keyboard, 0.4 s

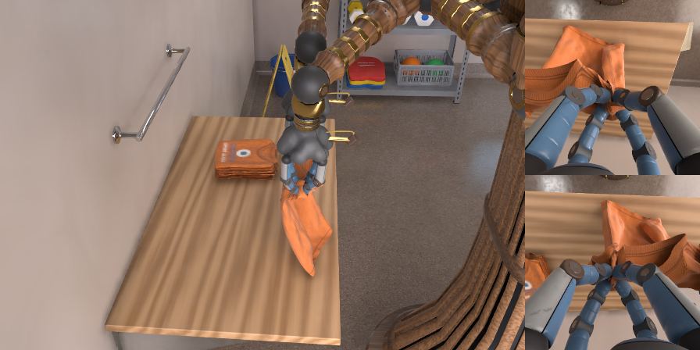R 87 784 1244, -6 100 -6, -75 -9 -66, 11, tips 0 -14 178, 12 1 179, 0 16 178, -12 0 177. L 74 784 1071, -5 100 7, 65 8 -75, 9, tips 0 13 178, 15 -2 179, 1 -16 178, -16 -1 178. Base. Camera 1080, -2 57 82, 100 3 0

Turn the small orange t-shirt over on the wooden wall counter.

R> x11 L> x9 B 57 0 0.1
